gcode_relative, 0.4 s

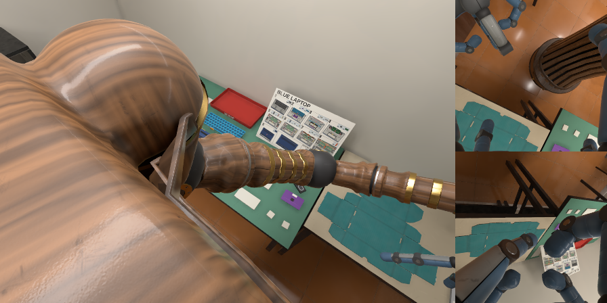R 438 -380 265, 8 57 -82, 12 81 58, 15, tips 0 0 179, 34 0 132, 0 35 132, -34 0 132. L 466 -260 412, -45 -22 -86, -88 -3 47, 195, tips 0 110 179, 146 0 158, 0 -110 179, -146 0 158. Base. Head 55 56. Camera 76 53 1009, 32 46 -83, 82 -57 0

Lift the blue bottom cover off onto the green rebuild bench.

T2 G91 G1 X-0.3 Y44.4 Z-18.3 A13.4 B-5.0 C6.8 S195.4
